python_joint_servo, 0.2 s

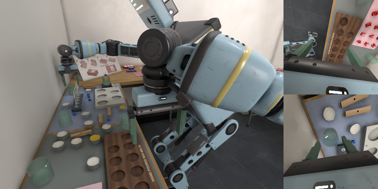R joints 131 42 -95 63 -86 92 -69, 643 -374 77, -1 -1 -100, -100 0 1, 70. L joints 147 87 -88 131 -71 108 -43, 344 389 163, 0 0 -100, 100 -1 0, 110. Torso joints 292. Base. Camera 467 688 408, -25 -88 -40, -96 28 -2
right.servo_j([2.284, 0.739, -1.661, 1.107, -1.494, 1.608, -1.209])
right.gripper.move(0.070)
left.servo_j([2.573, 1.514, -1.529, 2.288, -1.247, 1.887, -0.753])
left.gripper.move(0.110)
torso.move(0.292)
base.move(0.000, 0.000, 0.000)

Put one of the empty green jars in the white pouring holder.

right.servo_j([2.250, 0.743, -1.664, 1.113, -1.505, 1.573, -1.206])
